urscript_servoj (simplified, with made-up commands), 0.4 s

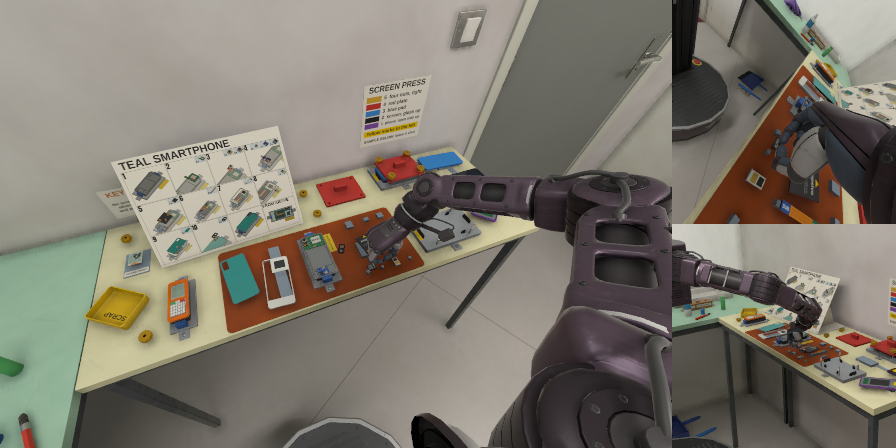R joints 78 64 -107 88 128 -53 -88, 434 -256 30, 1 0 -100, -1 100 0, 0, tips 15 30 90, 16 45 92, 5 37 58, -8 34 51, -18 34 46. Torso joints 613. Base. Head -20 49. Camera 124 -30 581, 62 -23 -75, -34 -94 0
servoj([1.3634, 1.1086, -1.8631, 1.5286, 2.2291, -0.9261, -1.5411])
rq_move(255)
set_thumb([0.015, 0.030, 0.090])
set_index([0.016, 0.045, 0.092])
set_middle([0.005, 0.037, 0.058])
set_ring([-0.008, 0.034, 0.051])
set_little([-0.018, 0.034, 0.046])
set_torso([0.613])
set_base([0.000, 0.000, 0.0000])
set_head([-0.3522, 0.8488])

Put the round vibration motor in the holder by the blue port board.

servoj([1.3995, 0.9864, -1.8587, 1.6346, 2.1172, -0.8330, -1.2810])
set_thumb([0.015, 0.032, 0.089])
set_index([0.016, 0.043, 0.091])
set_middle([0.005, 0.036, 0.058])
set_ring([-0.008, 0.035, 0.051])
